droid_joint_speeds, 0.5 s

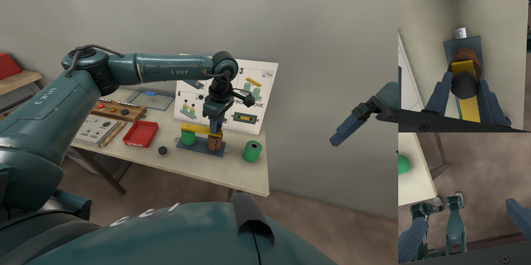R joints 118 63 -96 116 -69 102 -125, 373 -267 247, -1 0 -100, 0 -100 0, 110. L joints 94 23 -93 92 -86 88 -43, 471 61 124, 0 0 -100, -93 37 0, 34. Torso joints 391. Base. Head 16 46. Camera 107 22 470, 67 19 -72, 27 -96 0

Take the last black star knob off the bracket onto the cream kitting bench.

[0.01, -0.01, 0.01, -0.01, 0.01, 0.01, 0.00, 0.00, 0.08, 0.00, -0.08, 0.01, 0.07, -0.06, 2.08, 0.98, -0.007, 0.000, 0.000, 0.000, 0.00, 0.00]
